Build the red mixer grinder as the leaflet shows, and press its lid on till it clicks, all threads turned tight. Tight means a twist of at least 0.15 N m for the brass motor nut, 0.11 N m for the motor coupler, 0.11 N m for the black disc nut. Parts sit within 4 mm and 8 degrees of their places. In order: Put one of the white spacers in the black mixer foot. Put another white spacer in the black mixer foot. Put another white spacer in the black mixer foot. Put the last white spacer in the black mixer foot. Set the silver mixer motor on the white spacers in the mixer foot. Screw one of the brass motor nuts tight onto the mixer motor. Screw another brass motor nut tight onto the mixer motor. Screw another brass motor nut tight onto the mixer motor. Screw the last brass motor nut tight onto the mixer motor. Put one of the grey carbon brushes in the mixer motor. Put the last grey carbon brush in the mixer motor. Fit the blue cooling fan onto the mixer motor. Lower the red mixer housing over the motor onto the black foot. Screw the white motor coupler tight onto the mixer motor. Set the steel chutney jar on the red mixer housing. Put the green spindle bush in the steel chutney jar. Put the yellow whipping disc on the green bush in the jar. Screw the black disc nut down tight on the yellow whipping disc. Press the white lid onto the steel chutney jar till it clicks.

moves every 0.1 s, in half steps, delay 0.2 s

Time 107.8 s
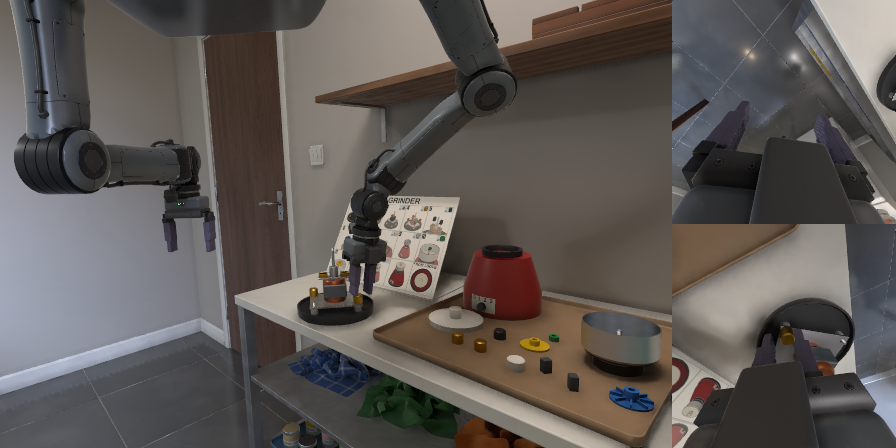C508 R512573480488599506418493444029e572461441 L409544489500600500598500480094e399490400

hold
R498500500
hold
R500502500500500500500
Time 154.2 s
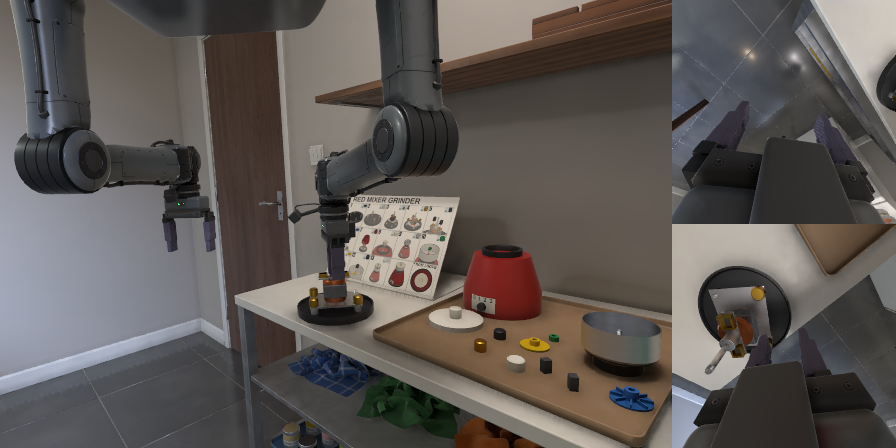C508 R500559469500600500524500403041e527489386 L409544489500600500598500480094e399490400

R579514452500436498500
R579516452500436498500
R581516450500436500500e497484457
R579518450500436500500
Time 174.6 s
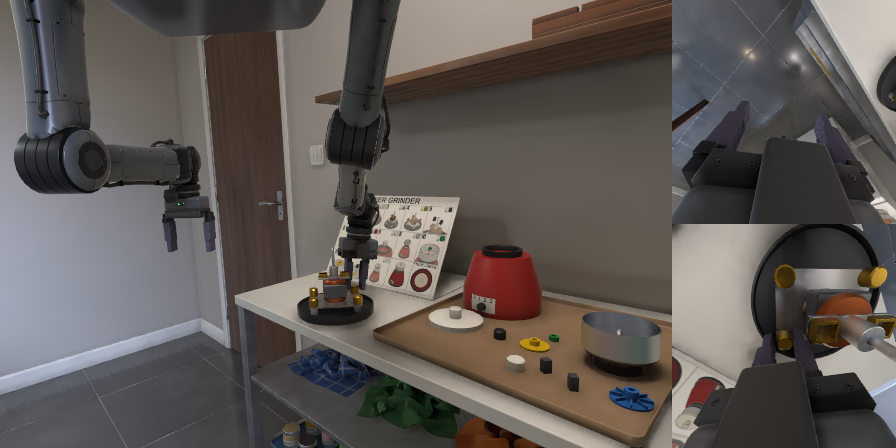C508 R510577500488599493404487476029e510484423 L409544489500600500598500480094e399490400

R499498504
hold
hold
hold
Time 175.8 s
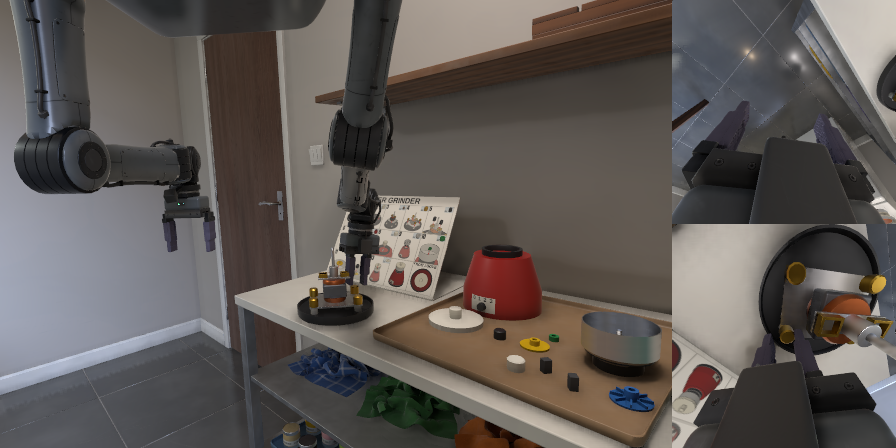C508 R511573502488599494414486452029e512485422 L409544490500600500598500480094e399489400

R500500500513386508500
R502500500513388508500
R498498502515388510500
R500498502515386510500
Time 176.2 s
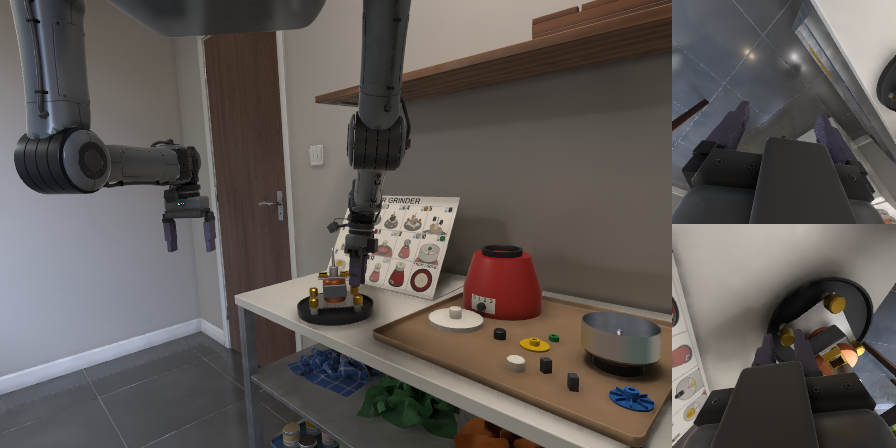C508 R511574502489599493481491402029e520486421 L409544489500600500598500480094e399490400

R500500500513386508500
R500500500513388508500e541492525
R500500500513388508500
R502500500513388508500
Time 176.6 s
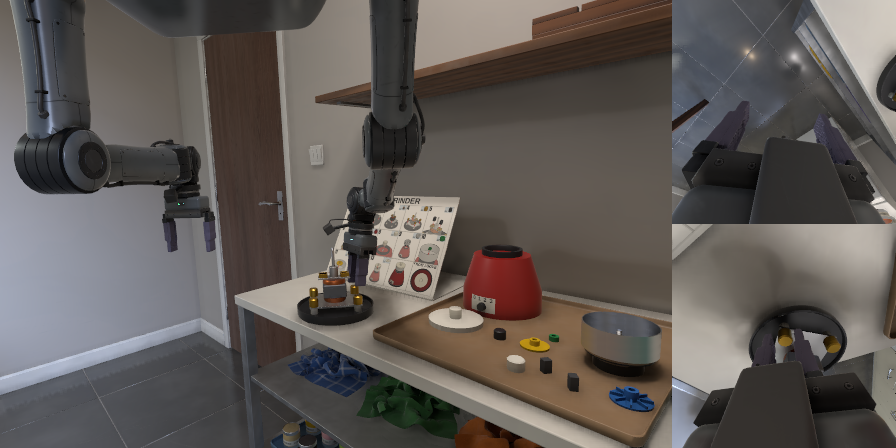C508 R511573502488599494555501416029e525486423 L409544489500600500598500480094e399490400

R500500500513388510500
R500500500513388510500
R500500500513388508500
R500500500513386508500
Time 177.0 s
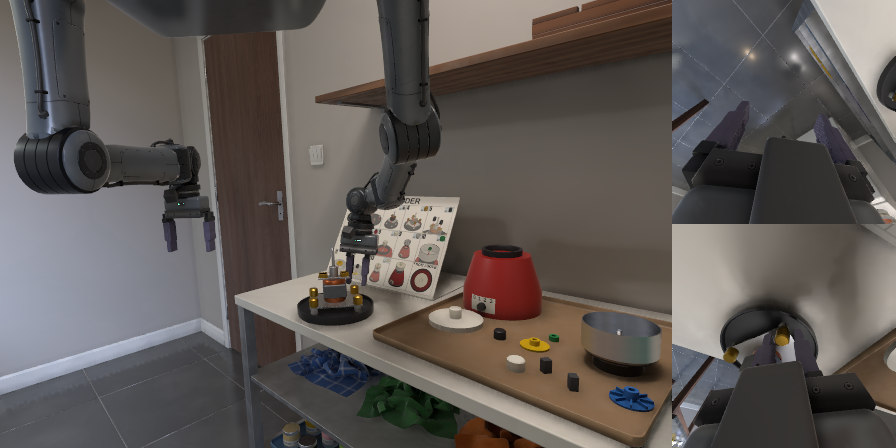C508 R511573502488599494599511488029e534483430 L409544489500600500598500480094e399490400

R500500502513386508500
R500500502513388508500
R500500500513388508500
R500500500513386508500
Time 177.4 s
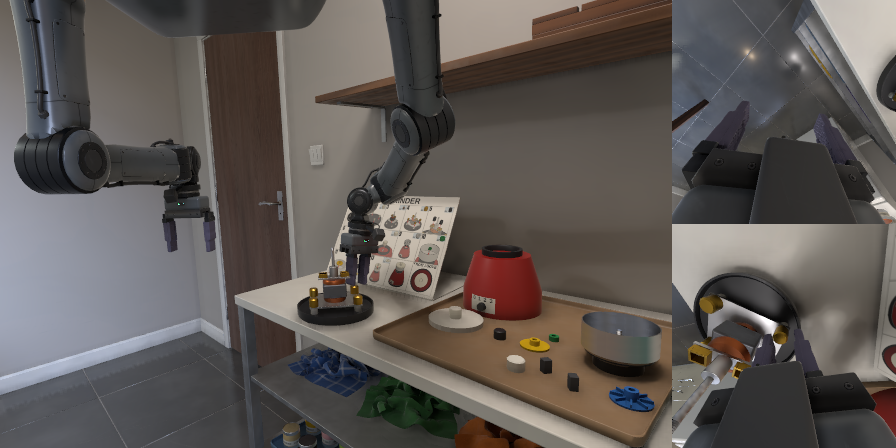C508 R511573502488599494572513568029e542478437 L409544489500600500598500480094e399490400

R500498500513388508500
R500498500513388508500
R500500500513386508500
R500500500513386508500
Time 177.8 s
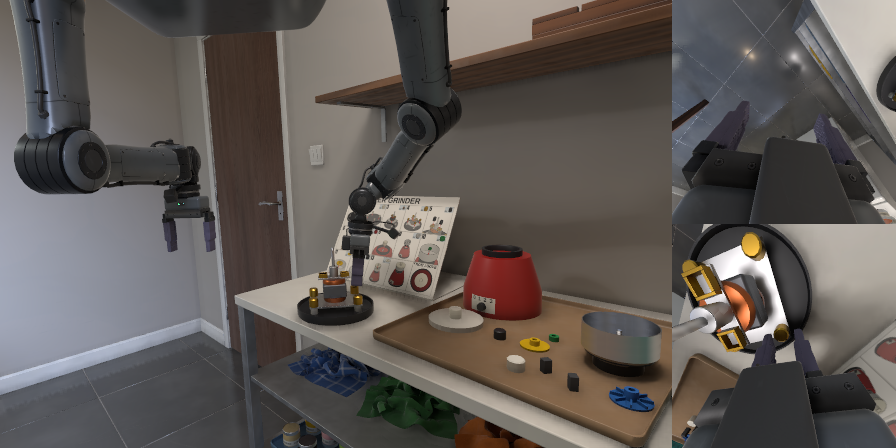C508 R511573502488599493494506600029e546473443 L409544490500600500598500480094e399490400

R500500500513386510500
R500500500515386510500
R500500502515388508500
R500500500513386508500
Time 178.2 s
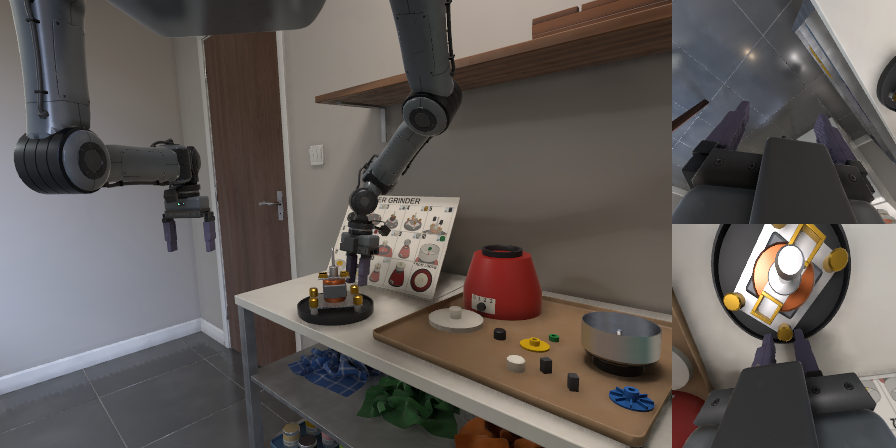C508 R511573502488599493420494559029e549468449 L409544489500600500598500480094e399490400

R500498502513386508500
R500498500515388508500
R500500498515388508500
R500502500513386508500
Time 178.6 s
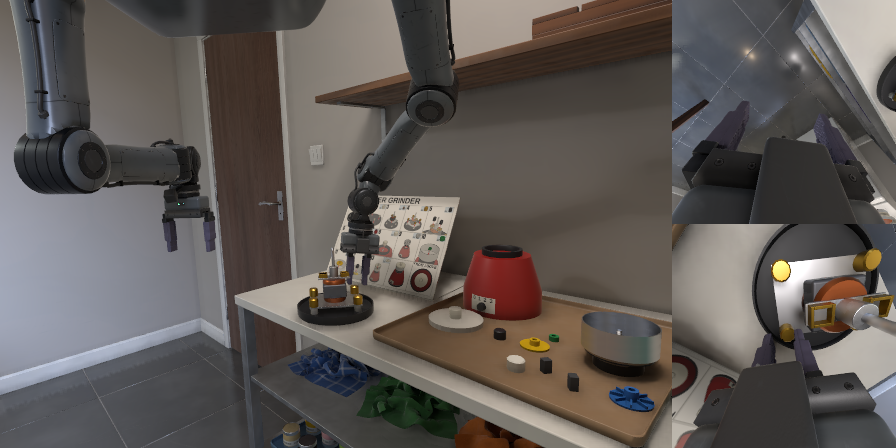C508 R511573502488599493404487476029e551463454 L409544490500600500598500480094e399490400

R498500502513386508500
R492498499515386508500
R491500493513394508500
R495500495507436505500
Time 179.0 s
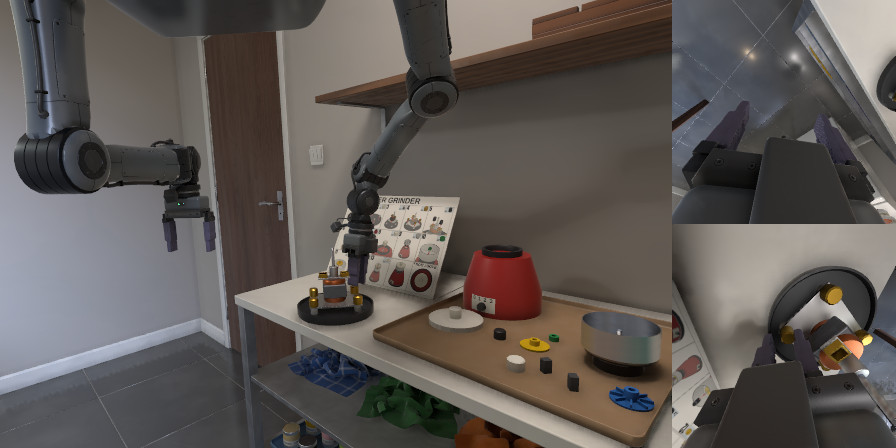C508 R511573502488599493457489410029e552458458 L409544490500600500598500480094e399490400

R496500499502478502500
R500500500500496500500
hold
R500502500
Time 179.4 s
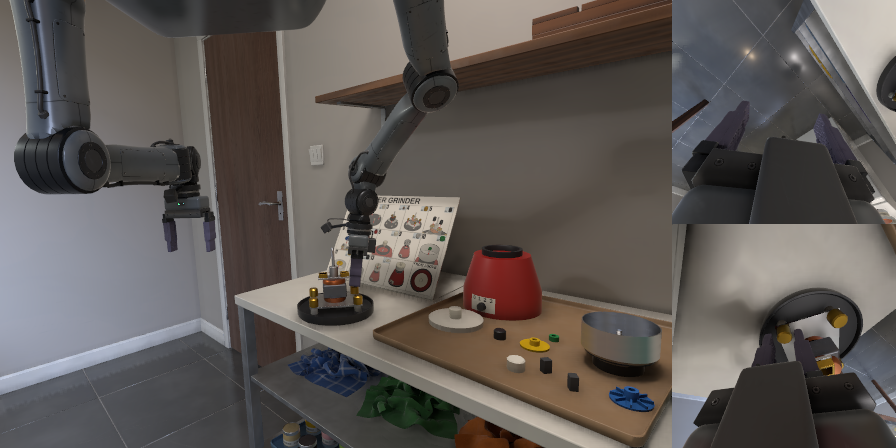C508 R510573501488599493496493400029e551455461 L409544490500600500598500480094e399490400

R500510498
R499518496500500500488
R499516496
R498506500
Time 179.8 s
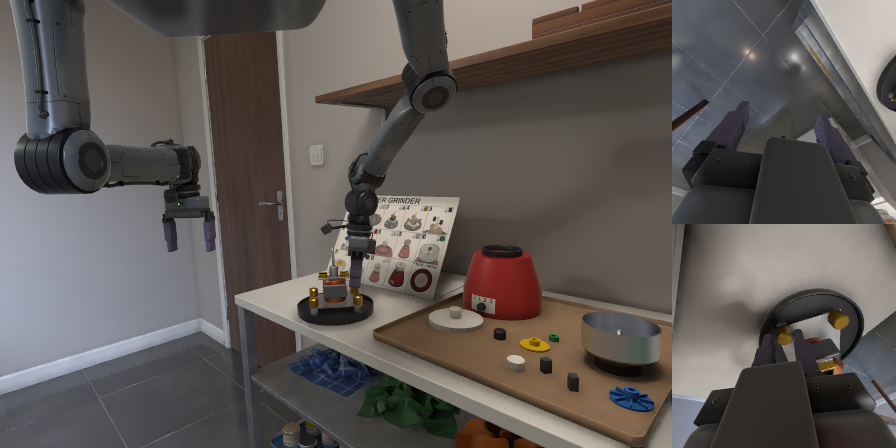C508 R510575501488599493496493400029e551456461 L409544490500600500598500480094e399490400

hold
hold
hold
R498500500498508500494
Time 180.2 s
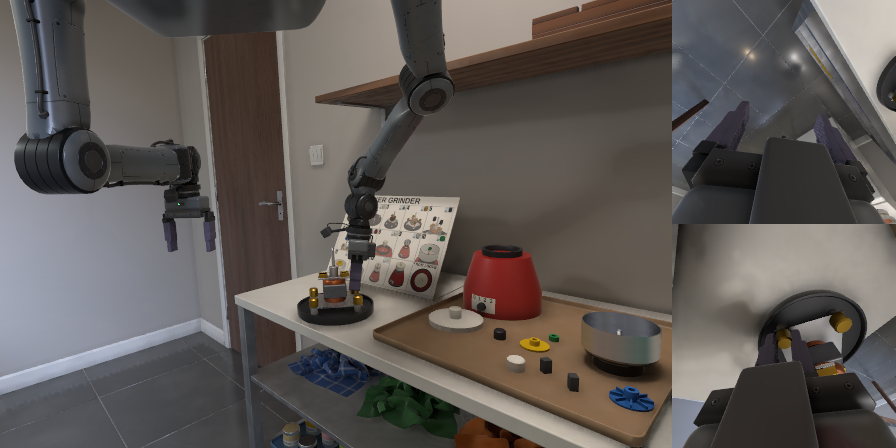C508 R510576501488599494496493400022e549457461 L409544490500600500598500480094e399490400

R498500500494546497500
R498500500489588495500
R498500500485606494500
R498500498485608494500
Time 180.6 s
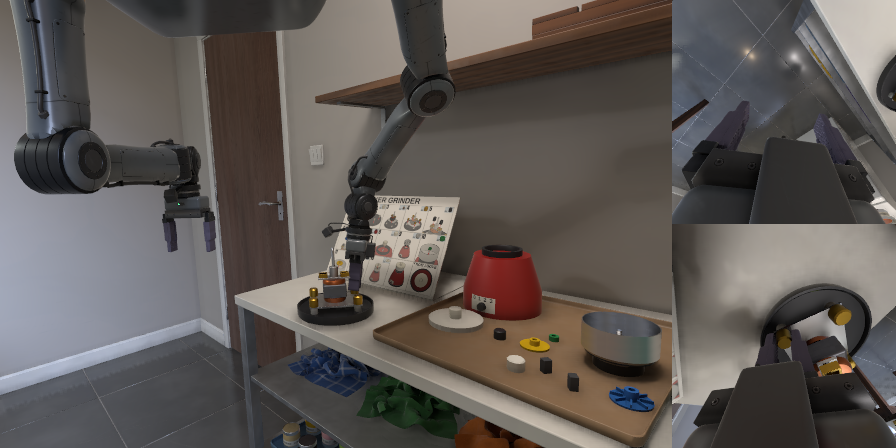C508 R510576501488599494462490408022e550459459 L409544489500600500598500480094e399490400

R498500498487608494500e497526475
R498500500487608494500
R498500500484608496500
R498500500484608496500
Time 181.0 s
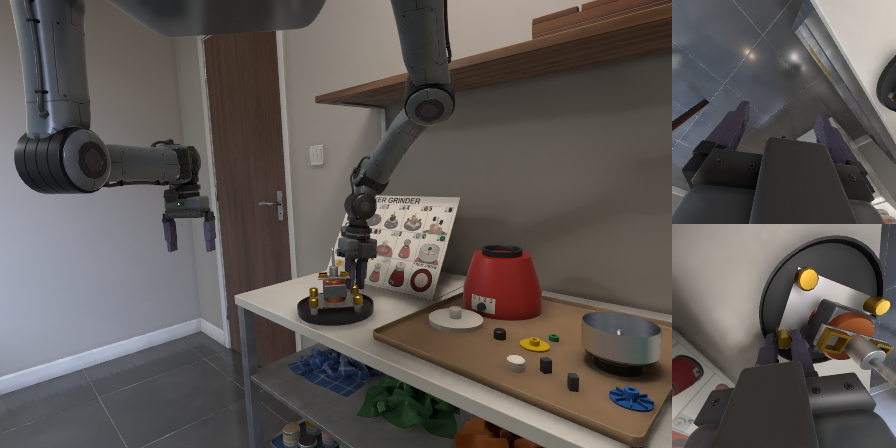C508 R510576501489599494411487457023e550463455 L409544489500600500598500480094e399489400

R498500500487608494500
R498502500487608492500
R498502500487608492500
R500502500487608494500
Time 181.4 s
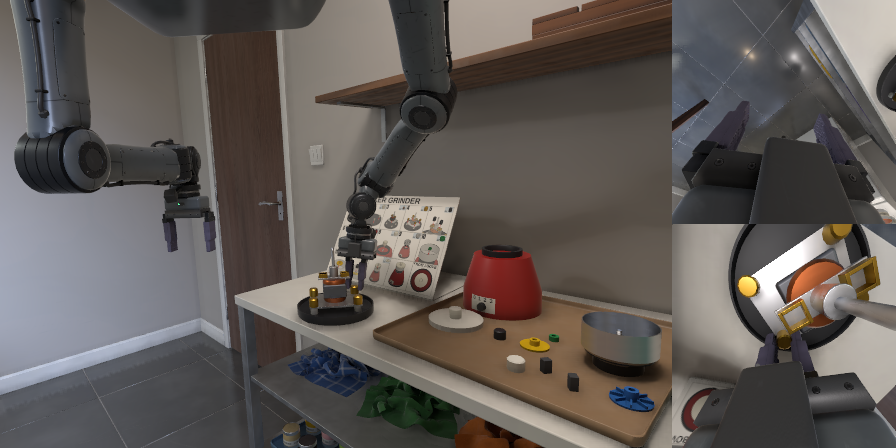C508 R509576501488599493408491538022e548467451 L409544489500600500598500480094e399489400

R500502500487608494500
R500502500487608492500
R500502500485608492500
R500502500485608492500e479524473
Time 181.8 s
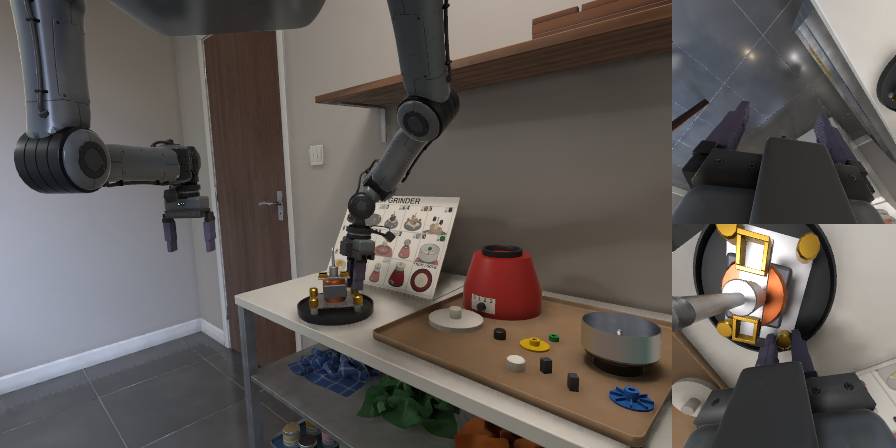C508 R509576501487599494465502594022e546471446 L409544489500600500598500480094e399489400

R500504500485608492500
R500504500485608494500
R500504498485608494500
R500504498485608492500
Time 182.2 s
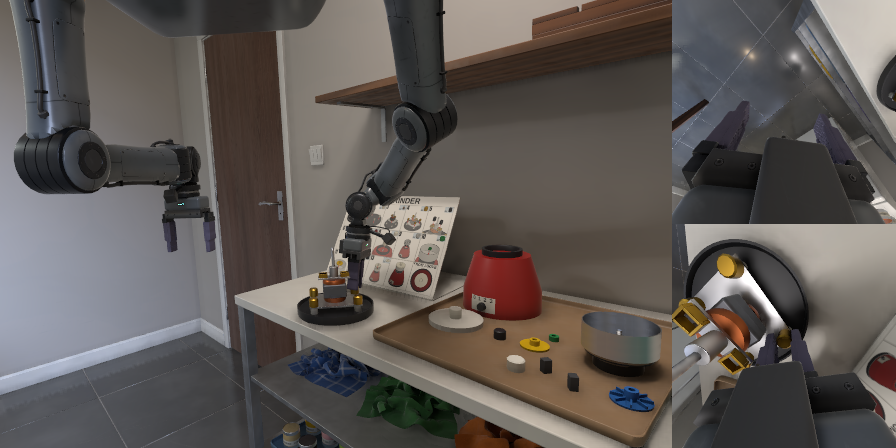C508 R509576501488599494545511589022e543477440 L409544489500600500598500480094e399489400

R498504498485608494500
R498504498487610494500
R498504498487608494500
R498506498489604493500
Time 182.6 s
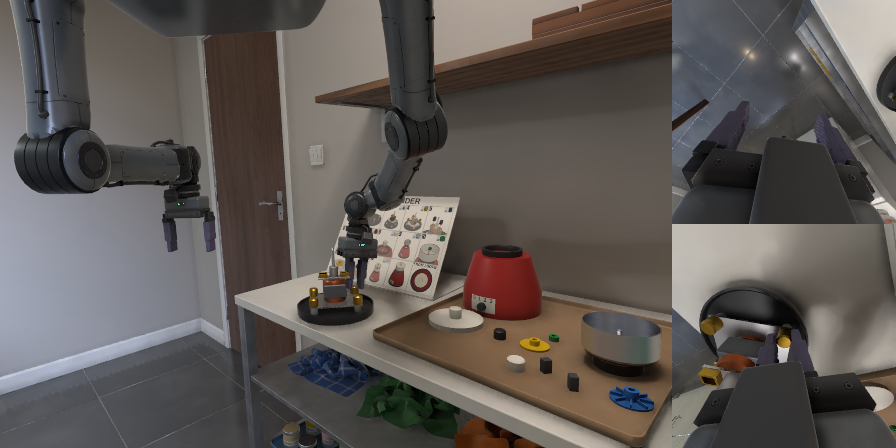C508 R509576501488599494596513526022e538481433 L409544490500600500598500480094e399489400

R500508498498590484500
R501512496507578475500
R499512496507582481500
R497512496501592494500
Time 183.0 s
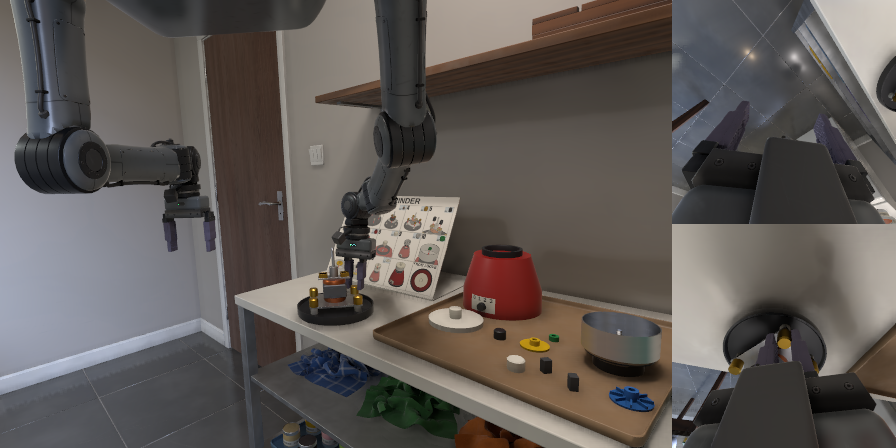C508 R510576501495600497589504455022e531485425 L409543490500600500598500480094e399489400

R497510496500604500500
R496508498500610500500
R496506498500612500500
R496506498500606500500
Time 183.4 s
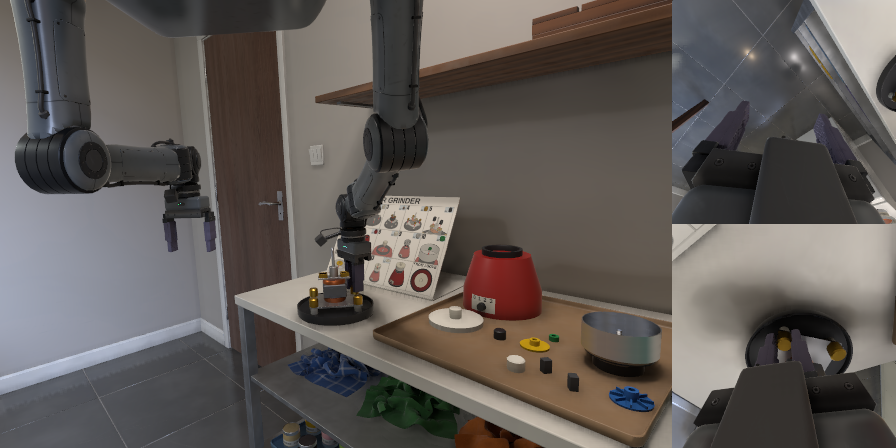C508 R510577501500600500537500407023e526487419 L409544490500600500598500480094e399489400

R498504498500568498500
hold
R500504498500504500500
hold
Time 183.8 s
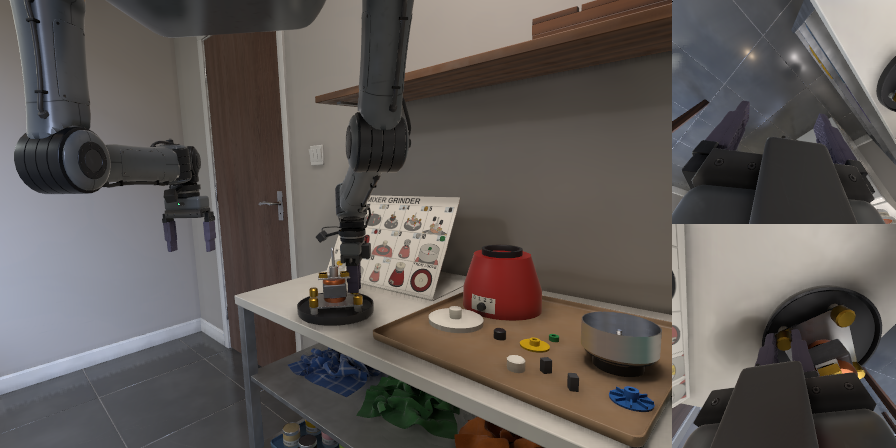C508 R510577501500600500476500403023e518487418 L409544490500600500598500480094e399490400

hold
R500504498500498498510
R500504498500498498509
hold
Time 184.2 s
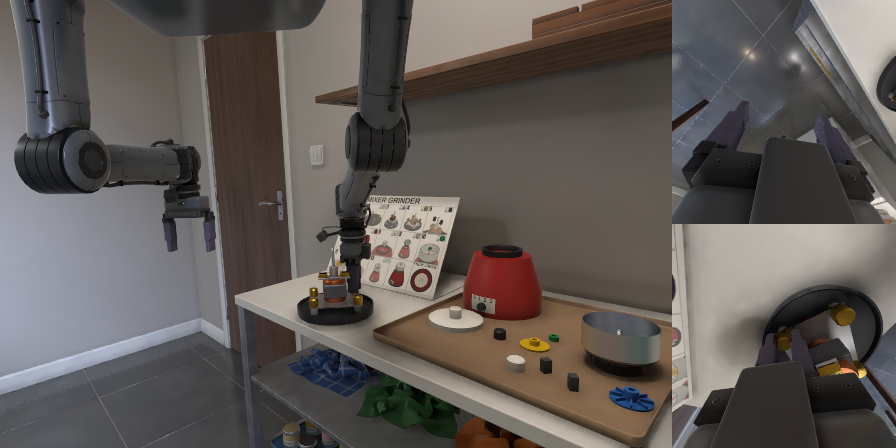C508 R510577501500600500476500403022e518487418 L409544490500600500598500480094e399489400

hold
hold
R498500500
R498500500500500500500
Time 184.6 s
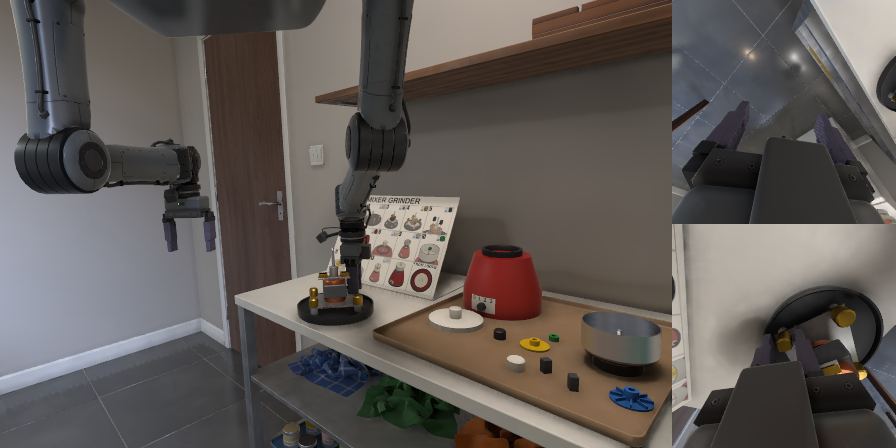C508 R510578501500600500476500403031e518487418 L409544490500600500598500480094e399490400

hold
hold
hold
hold
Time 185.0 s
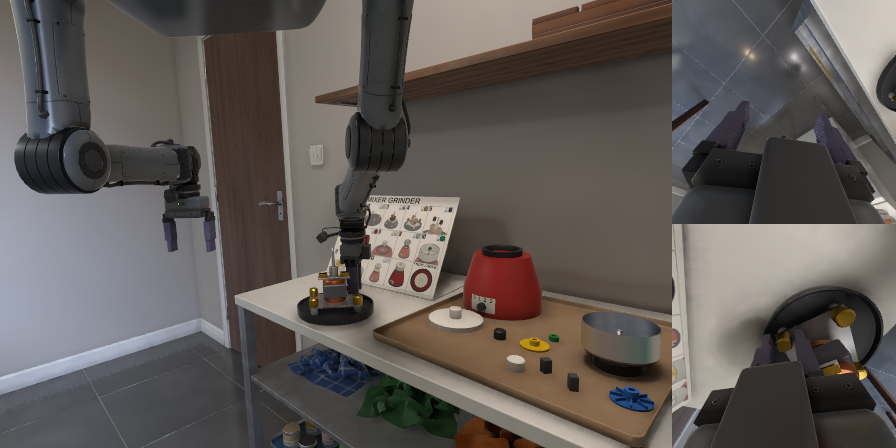C508 R510578501500600500476500403031e518487418 L409544490500600500598500480094e399489400

R500466500
R500432500
R500418498
R500422500
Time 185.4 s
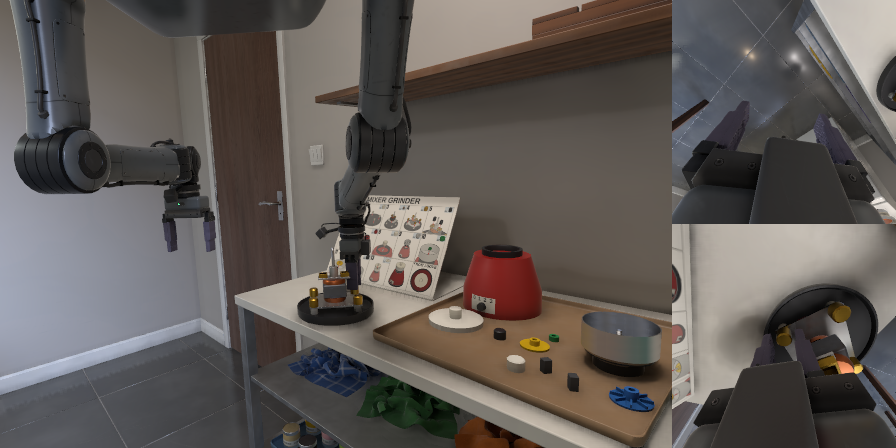C508 R509573501500600500476500403031e518487417 L409544490500600500598500480094e399490400

R500450502e517502490
Re519502496
hold
R500500500e510500501
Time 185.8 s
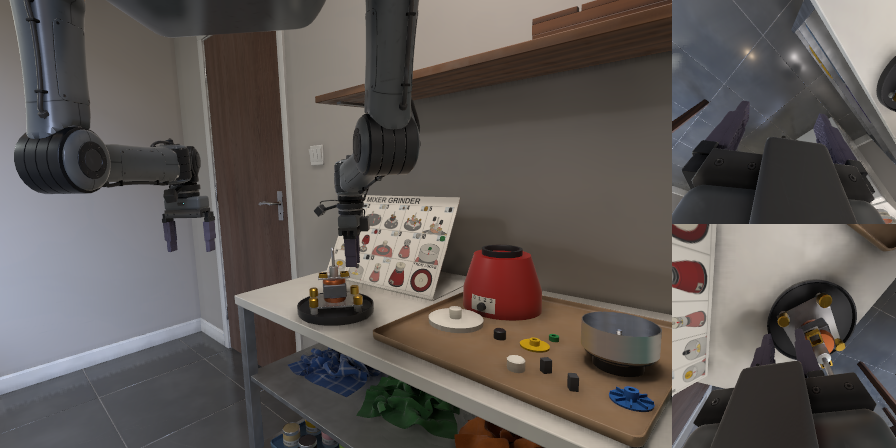C508 R509560501501600500476500403031e521488413 L409544490500600500598500480094e399489400

R514494482500498502500e512502481
R540486455500496500500
R556490428500494500500
R563500419500492500500
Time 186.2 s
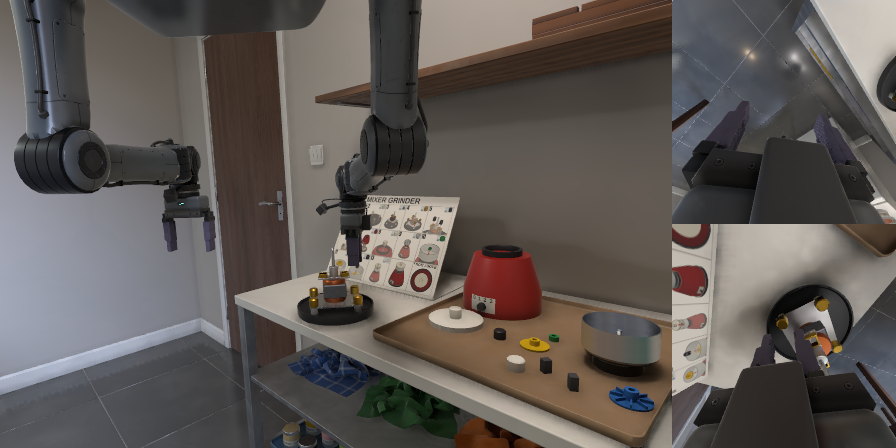C508 R512559498500600500477500403031e524489411 L409543490500600500598500480094e399490400

R567506416500492500500
R567508416500492500500
R567510416500492500500
R567512418498492500500
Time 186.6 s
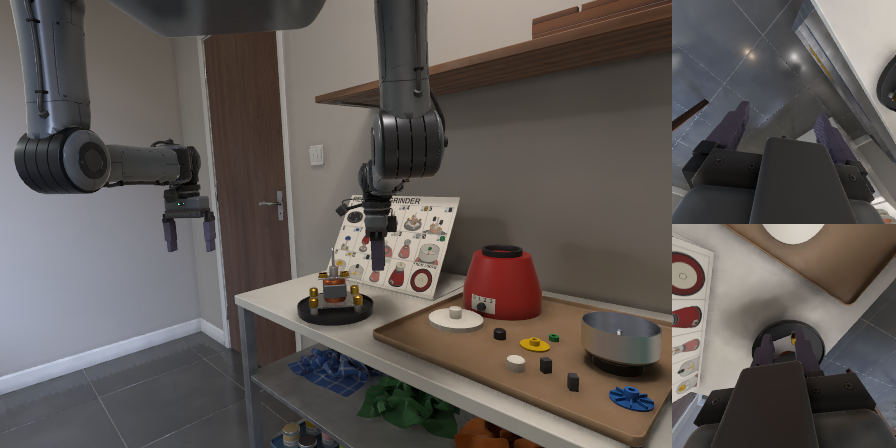C508 R526558480500600501482501402031e526490393 L409544490500600500598500480094e399490400

R567512418498494500500
R567512416500494500500
R567514416500492500500
R567516418500492500500
